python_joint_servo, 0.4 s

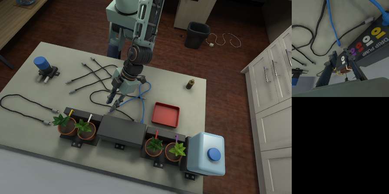R joints -53 44 -29 104 -20 24 84, 571 170 77, 42 -28 -86, 55 84 0, 29. Torso joints 373. Base. Camera 790 371 703, -45 -10 -89, -37 93 8
arm.servo_j([-0.917, 0.763, -0.504, 1.821, -0.354, 0.422, 1.463])
arm.gripper.move(0.029)
torso.move(0.373)
base.move(0.000, 0.000, 0.000)

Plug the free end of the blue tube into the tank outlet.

arm.servo_j([-0.872, 0.775, -0.472, 1.801, -0.344, 0.421, 1.435])
arm.gripper.move(0.021)
